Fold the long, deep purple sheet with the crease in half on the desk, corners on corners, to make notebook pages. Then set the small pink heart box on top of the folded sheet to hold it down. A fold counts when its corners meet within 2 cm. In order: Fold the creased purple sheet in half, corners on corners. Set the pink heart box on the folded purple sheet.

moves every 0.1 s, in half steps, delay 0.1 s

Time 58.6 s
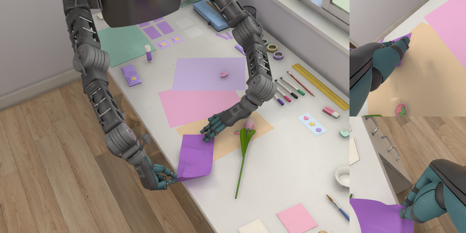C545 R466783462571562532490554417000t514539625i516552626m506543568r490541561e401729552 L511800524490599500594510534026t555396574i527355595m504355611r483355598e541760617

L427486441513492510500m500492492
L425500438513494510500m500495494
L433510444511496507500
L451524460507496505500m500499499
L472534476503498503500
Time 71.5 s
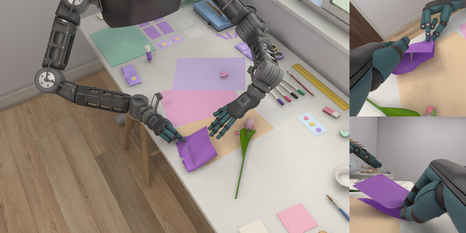C545 R472798517572556460508436424000t514539625i516552626m506543568r490541561e349765574 L516786520486599497580513558030t555396574i527355595m505347602r483358601e546760621

L452516514505462506500
L453526513505462509500
L460536508503462510500
L467538504503466510500
L473536502504470507500
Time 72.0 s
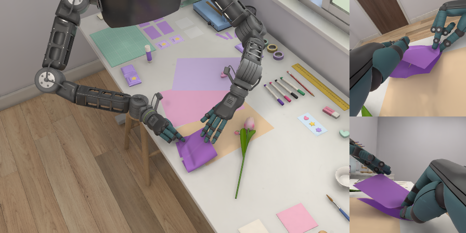C545 R472798517572556460508436424000t514539625i516552626m506543568r490541561e349765574 L504792522481598495555515582030t555396574i527355595m505347602r483358601e545768630

L482534494503482503500
L491536489501492502500
L499534483r500501500
L501532483r500497496
L503526482
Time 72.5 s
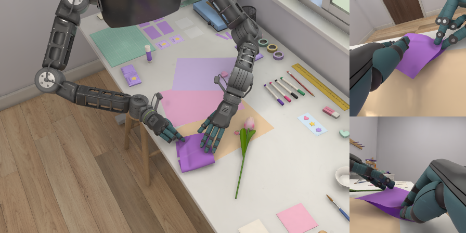C545 R472798517572556460508436424000t514539625i516552626m506543568r490541561e349765574 L501801520478597495544515588030t555396574i527355595m505347602r483360603e541771630

L501522483r499495494
L502514490
L500506497
Lr500501500
Lr500497496
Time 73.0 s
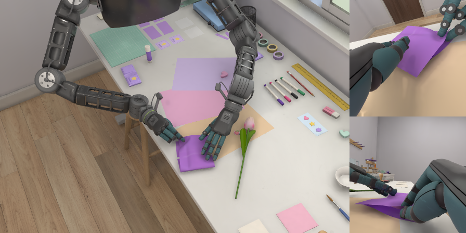C545 R472798517572556460508436424000t514539625i516552626m506543568r490541561e349765574 L501805517478597494545515588030t555396574i527355595m505347602r482358601e540771628

L500500500499500498500
L503498500498502494500
L506498498496506485500
L509498495493510480500
L512500493491510474500r500501500
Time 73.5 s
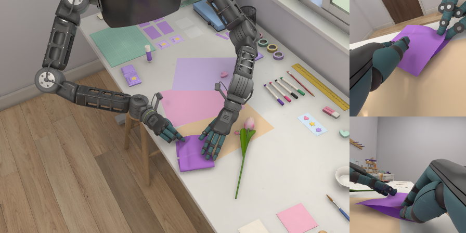C545 R472798517572556460508436424000t514539625i516552626m506543568r490541561e349765574 L502805517485599493548514587030t555396574i527355595m505347602r483358601e540770627

L513500494490512472500r500497496
L513498494488512471500
L513498494490512469500
L513500494490512469500
L512500495491512474500
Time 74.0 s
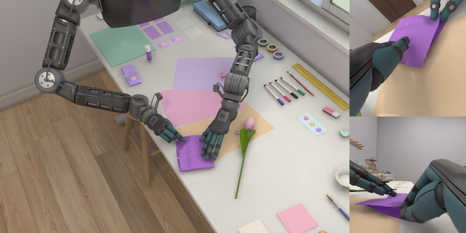C545 R472798517572556460508436424000t514539625i516552626m506543568r490541561e349765574 L507805515509598484559508580031t555396574i527355595m505347602r483358601e542768626

L510500497492510478500
L506502498494508484500r500501500
L504508499r499497496
L503514500499502496500
L501518502
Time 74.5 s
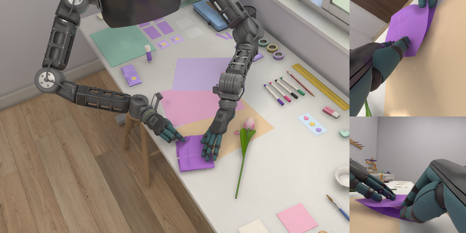C545 R472798517572556460508436424000t514539625i516552626m506543568r490541561e349765574 L509805514522595477566503575031t555396574i527354595m505346602r483359603e543767626

hold
R498502501 Li501502502r500497496
R497496500 Li501503503m501502503
R495490497501498502500 Li502504504
R491490492500496500500 L500508503i502506507m501503504
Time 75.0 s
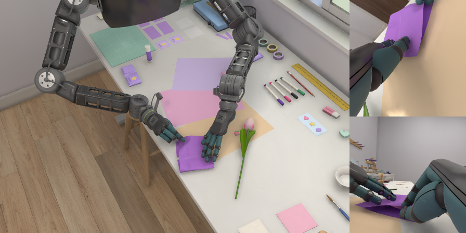C545 R471798517572557460508436424000t514539625i516552626m506543568r490541561e348764574 L509806513522595476566504575032t555396574i526353592m504345600r483358601e543767627

R484494487500496500500 Li502507507
R480498485500496500500 Li502507508m501503503
R481498487500496500500 Li502507508m501503503
R489500491
Li501507508
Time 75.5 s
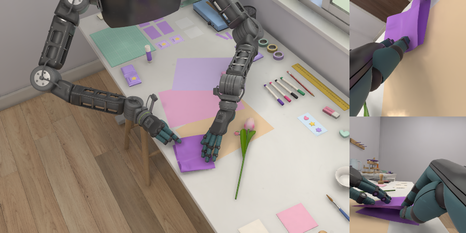C545 R468796513573557463511436424000t514539625i516552626m506543568r490541561e345762574 L509806513521595475566505575030t555396574i527355595m504347602r483358601e543767627

hold
Li501508508
R498502501 Li501508509
R495502497500494500500 Lm501501501
R492504494500490500500 Li501508509
R492508494500492500500
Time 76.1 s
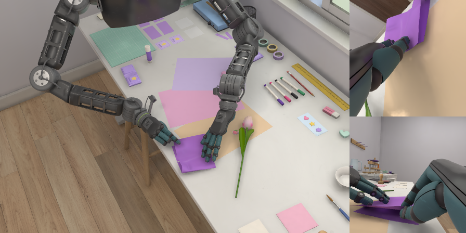C545 R467797512574557464513436424000t514539625i516552626m506543568r490541561e344761574 L509806513521595475566505575030t555396574i527355595m504348603r483358601e543767627

R497512497500496500500e500496497 Li501509509m501500500
R500510500 Li501509509
L501510504
L498494501m501500499
L492478496i502509509
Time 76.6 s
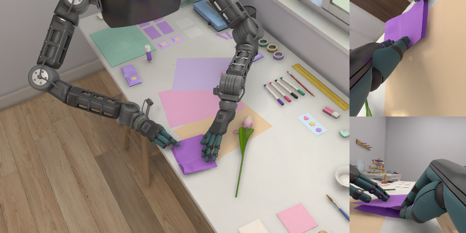C545 R466798511575557466515436425000t514539625i516552626m506543568r490541561e344761573 L509805513521595475566505575029t555396574i526356596m505348603r483358601e543767627

L473476483m500499499
L459488469i500502503
L466506466i499495495m499499500
L487520472i499493493
L500524484
